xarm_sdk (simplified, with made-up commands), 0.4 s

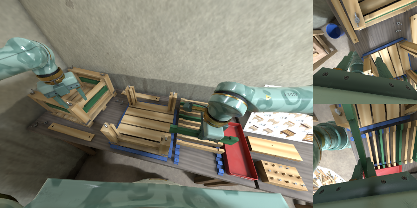R 301 -165 1036, 0 0 -100, 99 -17 0, 12. L 409 381 1082, 0 0 -100, 66 -75 0, 66. Base. Camera 122 3 1433, 64 3 -77, 5 -100 0
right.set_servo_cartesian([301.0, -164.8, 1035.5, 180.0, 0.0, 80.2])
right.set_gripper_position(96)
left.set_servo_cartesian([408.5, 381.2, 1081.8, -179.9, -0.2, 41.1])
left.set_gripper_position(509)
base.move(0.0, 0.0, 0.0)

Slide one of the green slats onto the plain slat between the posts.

right.set_servo_cartesian([297.5, -74.5, 1054.6, 180.1, -0.1, 80.2])
right.set_gripper_position(3)
left.set_servo_cartesian([408.8, 381.7, 1081.6, -179.9, -0.2, 41.1])
base.move(-0.1, 0.0, 0.0)
